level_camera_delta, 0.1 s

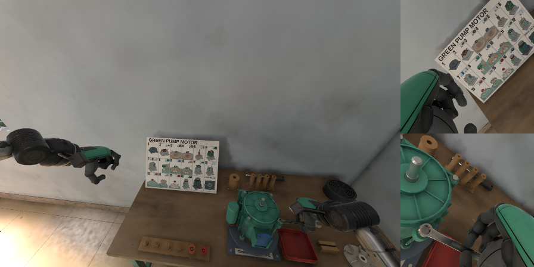R 340 538 252, -1 99 -13, 18 13 97, 0, tips 17 35 107, 19 55 108, 7 44 65, -10 42 57, -22 41 52. L -305 384 334, 0 100 0, -32 0 -95, 15, tips 17 -26 106, 18 -68 108, 6 -44 74, -10 -40 66, -21 -39 59. Base. Camera 755, 0 55 83, 100 0 0

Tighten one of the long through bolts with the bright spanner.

R500501500500501500500t501504497i501496498m500500500r500499500l500500500 L500500500500500500501t500500501i500500500m500500500r500500500l500500500 B500500500
